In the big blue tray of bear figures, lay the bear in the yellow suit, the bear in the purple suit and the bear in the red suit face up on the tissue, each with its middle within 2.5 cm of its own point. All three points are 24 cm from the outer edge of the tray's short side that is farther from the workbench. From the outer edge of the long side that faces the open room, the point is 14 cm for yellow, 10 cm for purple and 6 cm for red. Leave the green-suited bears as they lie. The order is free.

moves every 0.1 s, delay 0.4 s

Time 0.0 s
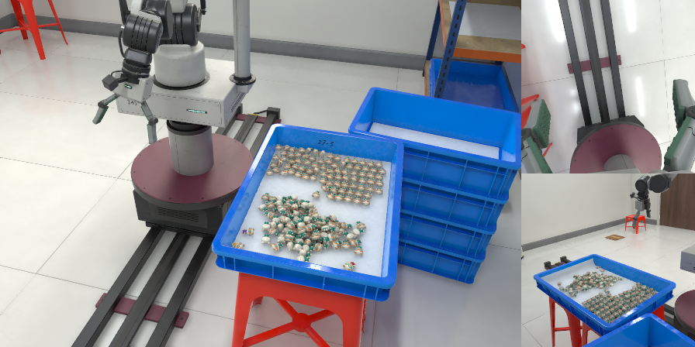C536 R415658510472594483406477527126e434520613

hold
B496500500
B485500500
B470500500
B455500500
B445500499
B439501499
B437501499
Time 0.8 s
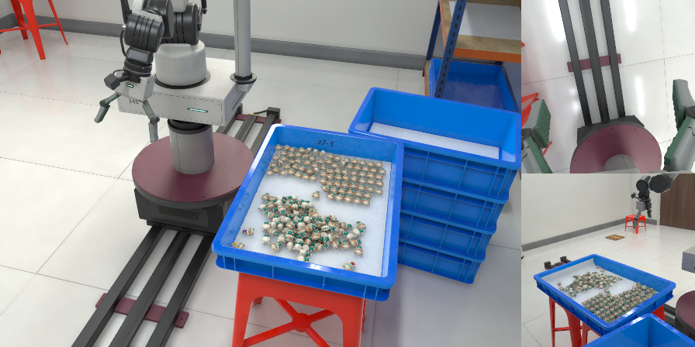C536 R416658514472595483406477527126e435520615

B440500500
B447500500
B458500500
B471500499
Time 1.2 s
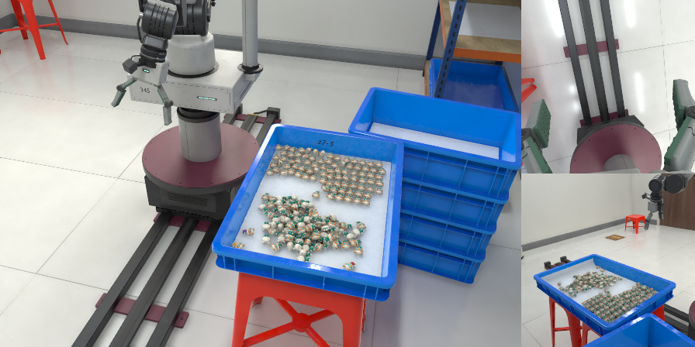C536 R423658536472594483407477527126e441520635

B486500499
hold
hold
hold
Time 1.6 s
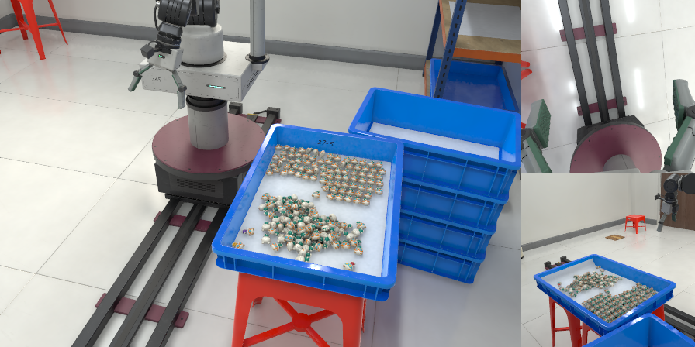C536 R428658556472594483407477527126e447520657

hold
hold
R500500500497512498500
R500500500493525495500
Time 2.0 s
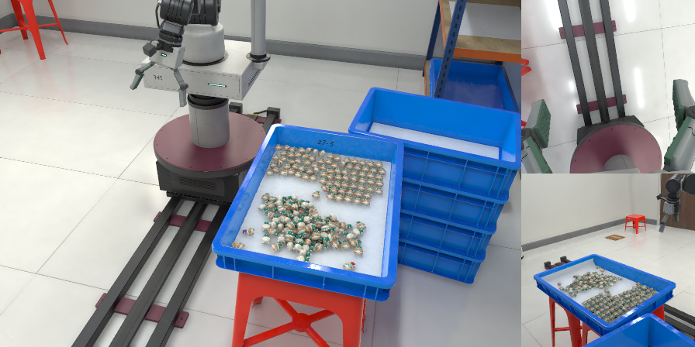C536 R428658558472594483407477527126e448520660

R500500500488541492500
R500500500484552490500
R500500500482559489500
R500500500482562489500
R500500500482564489500
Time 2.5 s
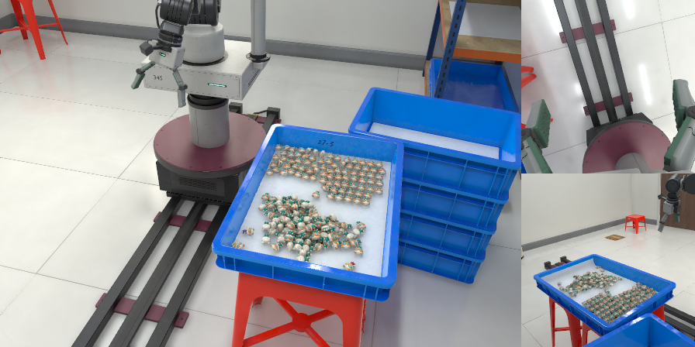C536 R428658558472595483411481542126e448521660

R500500500482564488500
R500500500481564488500
R500500500481564488500
R500500500481564488500
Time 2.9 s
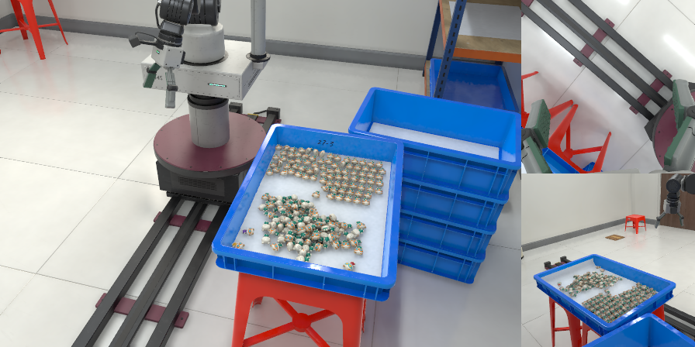C536 R428658558472594483452502588126e448520660

R500500500481564488500
R500500500481564488500
R500500500481564488500
R500500500482564488500
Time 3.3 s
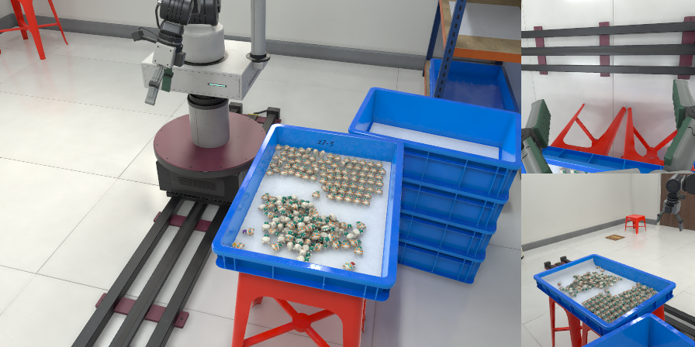C536 R428658558472594483521523595126e448520660

R500500500482564488500
R500500500482564488500
R500500500481564488500
R500500500481564488500
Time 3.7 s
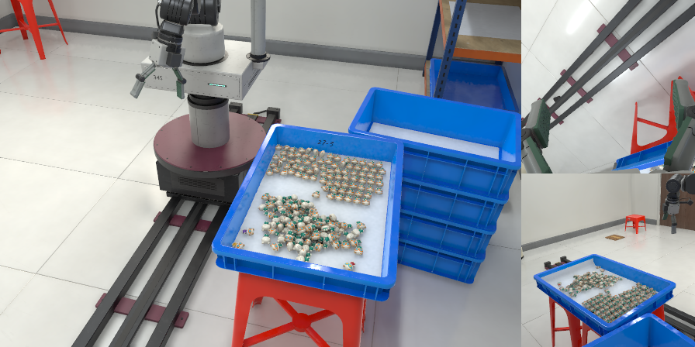C536 R428658558472594483579533552126e448520660

R501501498482561489500
R507504491487548490500
R514508480492532492491
R523514467496521492500
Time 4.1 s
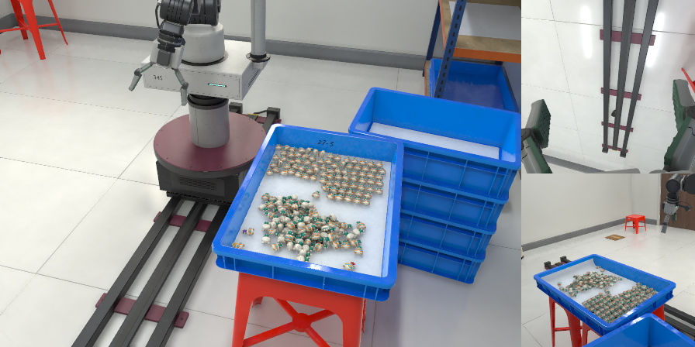C536 R428658558472595483595525482126e448520660

R530518456497517492477
R535522448498518491500
R538523445498520490477
R539524444498521489500
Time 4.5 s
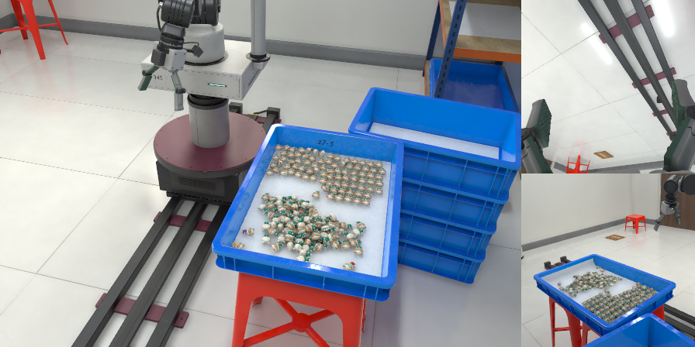C536 R432660553474595484574509433117e448522654

R539524445498522488477
R538523446499522488500
R537522446499522489478
R537522447500522489500
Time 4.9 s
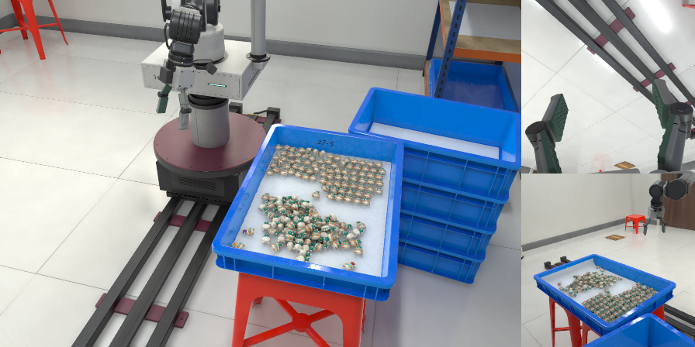C536 R441666538479597486561502421090e450525640

R536522448500523489478
R537522448501523489500
R537522447501523490485
R537523446502523490500
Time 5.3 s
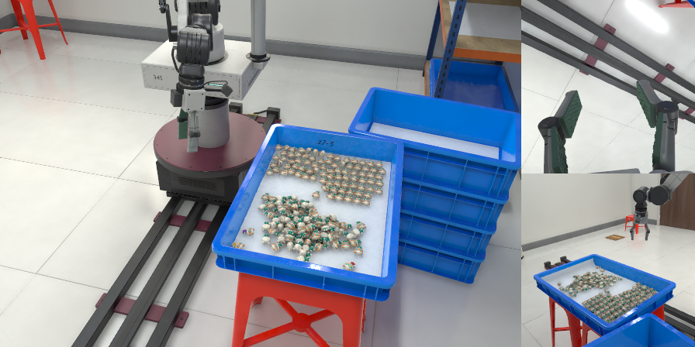C536 R453673521488599489540495408061e453533622

R537523445502523490500
R538523445503522490500
R539523444503522491500
R539523445503521492500
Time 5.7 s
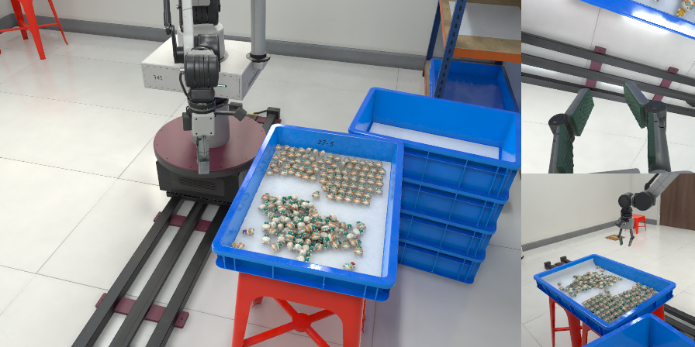C536 R464680504497600492514493401038e455543608

R537522447503519492500
R531519456502515494500
R523515466501511495500
R514509479500507497500
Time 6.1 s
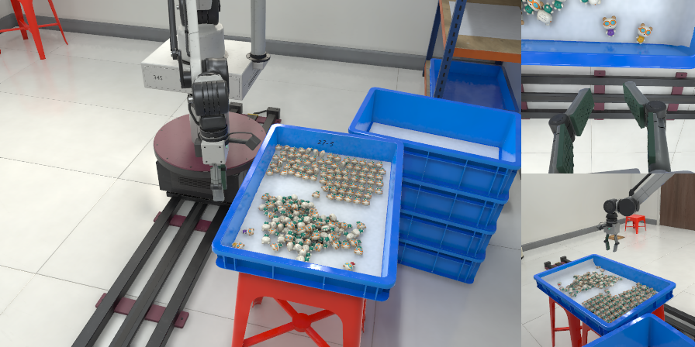C536 R476687486505600495489496401037e459557594

R507504489
hold
hold
hold
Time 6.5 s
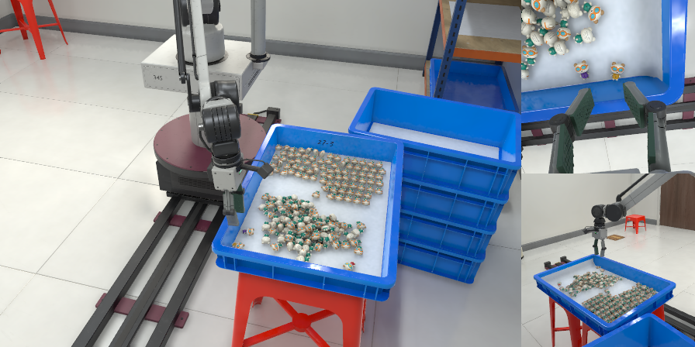C536 R485693472511599497473500404038e462571583

R500509498
R500519497
R500532495
R500539495
R500540495
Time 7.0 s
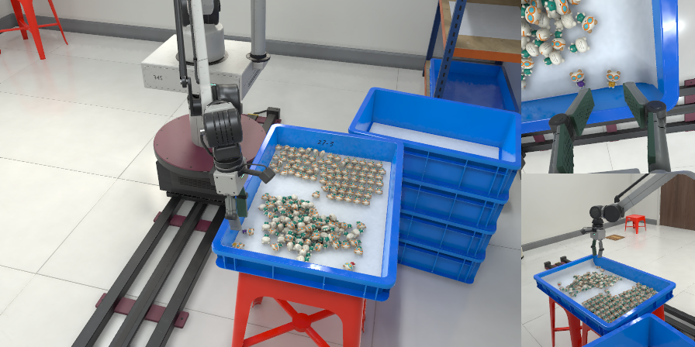C536 R486694470512599496471500404038e463574581

R500536496
R500528498
R500521499
R499513500
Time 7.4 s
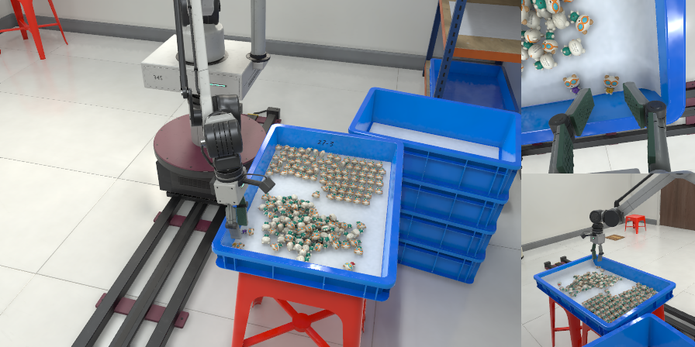C536 R486702469512599496471500404037e463579579

hold
hold
hold
R500500500500500500479
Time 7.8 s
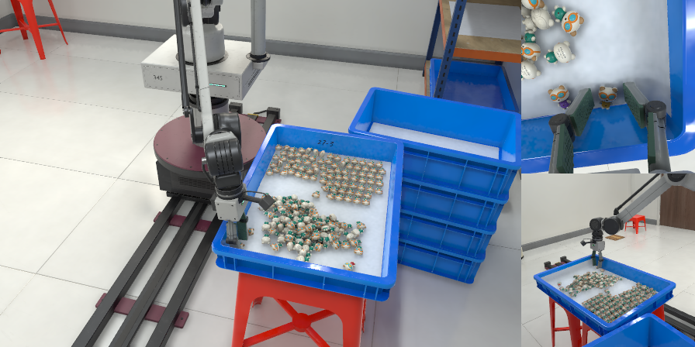C536 R486712468512599496471500404038e463586575

hold
hold
hold
hold
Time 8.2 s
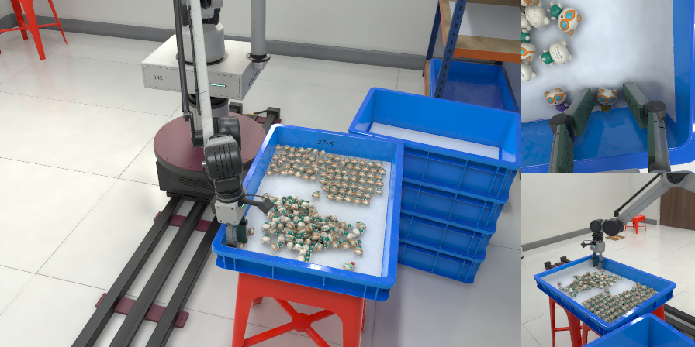C536 R486713468512599496471500404038e463587575

hold
R500495500
R500486500
R500478500
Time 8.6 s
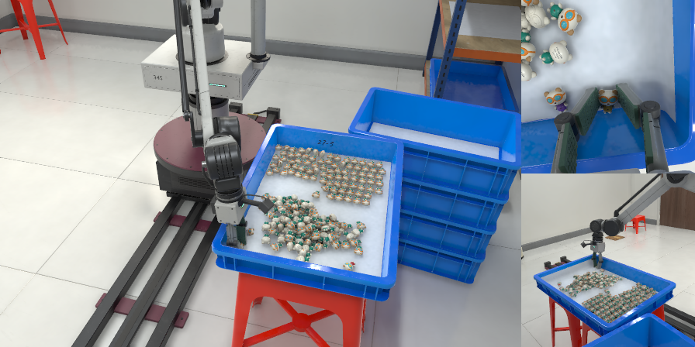C536 R486713468512599496471500404022e463587575

R500475500
R500479500
R500486500
hold
hold
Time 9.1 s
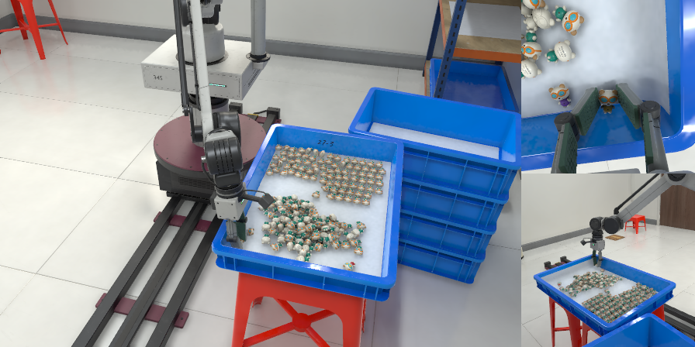C536 R486709468512599496471500404022e463585576

hold
hold
R506495508
R513490518500501499500
